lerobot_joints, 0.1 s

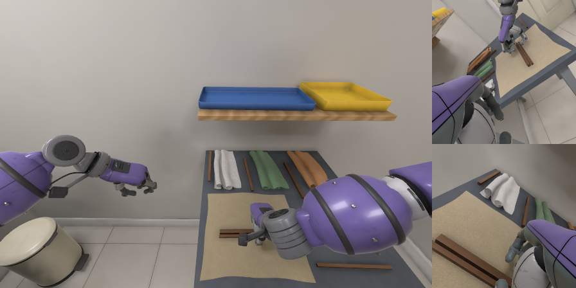R joints -62 141 50 124 23 -66 113, 447 -119 27, 0 1 -100, 100 0 0, 16, tips 17 25 107, 17 69 108, 6 43 74, -10 40 66. L joints 72 60 -45 100 96 -65 -58, 504 228 127, 17 -1 -99, -16 99 -3, 10, tips 18 -29 107, 18 -65 108, 6 -43 75, -10 -40 66. Torso joints 406. Base. Head 0 36. Camera 183 1 542, 81 0 -58, 0 -100 0
{"right_j1.pos": -62.3, "right_j2.pos": 140.9, "right_j3.pos": 49.8, "right_j4.pos": 123.8, "right_j5.pos": 23.2, "right_j6.pos": -65.8, "right_j7.pos": 112.9, "right_grip.pos": 17, "right_thumb_x.pos": 17.0, "right_thumb_y.pos": 24.8, "right_thumb_z.pos": 106.8, "right_index_x.pos": 17.0, "right_index_y.pos": 68.7, "right_index_z.pos": 108.0, "right_middle_x.pos": 6.3, "right_middle_y.pos": 43.4, "right_middle_z.pos": 73.8, "right_ring_x.pos": -9.9, "right_ring_y.pos": 40.0, "right_ring_z.pos": 65.6, "left_j1.pos": 71.8, "left_j2.pos": 60.1, "left_j3.pos": -44.8, "left_j4.pos": 99.8, "left_j5.pos": 95.7, "left_j6.pos": -65.4, "left_j7.pos": -58.3, "left_grip.pos": 10, "left_thumb_x.pos": 17.6, "left_thumb_y.pos": -29.3, "left_thumb_z.pos": 106.6, "left_index_x.pos": 17.6, "left_index_y.pos": -64.8, "left_index_z.pos": 108.0, "left_middle_x.pos": 6.1, "left_middle_y.pos": -43.2, "left_middle_z.pos": 74.6, "left_ring_x.pos": -10.0, "left_ring_y.pos": -40.2, "left_ring_z.pos": 65.8, "t1.pos": 406.0, "forward.pos": 0.0, "left.pos": 0.0, "turn_left.pos": 0.0, "pan.pos": 0.1, "tilt.pos": 35.6}

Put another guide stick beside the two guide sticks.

{"right_j1.pos": -58.8, "right_j2.pos": 137.0, "right_j3.pos": 48.9, "right_j4.pos": 126.4, "right_j5.pos": 24.7, "right_j6.pos": -64.5, "right_j7.pos": 110.5, "right_grip.pos": 17, "right_thumb_x.pos": 17.0, "right_thumb_y.pos": 25.1, "right_thumb_z.pos": 106.9, "right_index_x.pos": 17.7, "right_index_y.pos": 68.5, "right_index_z.pos": 107.7, "right_middle_x.pos": 6.3, "right_middle_y.pos": 43.4, "right_middle_z.pos": 73.4, "right_ring_x.pos": -9.9, "right_ring_y.pos": 40.0, "right_ring_z.pos": 64.8, "left_j1.pos": 71.8, "left_j2.pos": 60.1, "left_j3.pos": -44.8, "left_j4.pos": 99.7, "left_j5.pos": 95.7, "left_j6.pos": -65.5, "left_j7.pos": -58.3, "left_grip.pos": 10, "left_thumb_x.pos": 17.6, "left_thumb_y.pos": -29.0, "left_thumb_z.pos": 106.7, "left_index_x.pos": 17.3, "left_index_y.pos": -64.9, "left_index_z.pos": 108.3, "left_middle_x.pos": 6.1, "left_middle_y.pos": -43.2, "left_middle_z.pos": 74.7, "left_ring_x.pos": -10.0, "left_ring_y.pos": -40.1, "left_ring_z.pos": 65.5, "t1.pos": 406.0, "forward.pos": 0.0, "left.pos": -0.2, "turn_left.pos": 0.0, "pan.pos": 0.3, "tilt.pos": 35.7}
